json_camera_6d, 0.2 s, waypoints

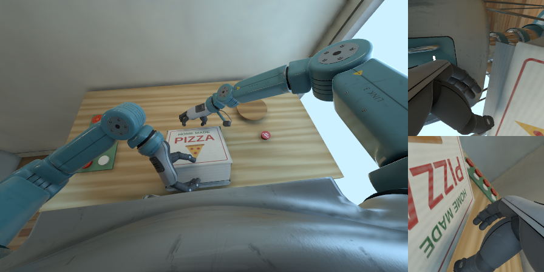R -48 -57 651, -18 37 91, -98 -3 -18, 69, tips 15 5 124, 21 89 125, 4 89 125. L -33 101 414, 69 16 70, -10 -94 31, 44, tips 15 -17 124, 21 -77 125, 4 -76 125. Base. Camera 1415, 0 -47 -88
{"right": {"position": [-0.048, -0.057, 0.651], "rotation": [0.044, 0.928, -0.370, -0.983, -0.026, -0.183], "gripper": 0.069, "thumb": [0.015, 0.005, 0.124], "index": [0.021, 0.089, 0.125], "middle": [0.004, 0.089, 0.125]}, "left": {"position": [-0.033, 0.101, 0.414], "rotation": [-0.714, 0.287, 0.639, -0.099, -0.944, 0.314], "gripper": 0.044, "thumb": [0.015, -0.017, 0.124], "index": [0.021, -0.077, 0.125], "middle": [0.004, -0.076, 0.125]}, "base": [0.000, 0.000, 0.000]}

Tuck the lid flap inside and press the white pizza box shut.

{"right": {"position": [-0.048, -0.058, 0.650], "rotation": [0.046, 0.929, -0.367, -0.982, -0.025, -0.185], "gripper": 0.068, "thumb": [0.015, 0.005, 0.124], "index": [0.021, 0.089, 0.125], "middle": [0.004, 0.089, 0.125]}, "left": {"position": [-0.033, 0.101, 0.414], "rotation": [-0.714, 0.287, 0.639, -0.099, -0.944, 0.315], "gripper": 0.043, "thumb": [0.015, -0.017, 0.124], "index": [0.021, -0.076, 0.125], "middle": [0.004, -0.076, 0.125]}, "base": [0.000, 0.000, 0.000]}
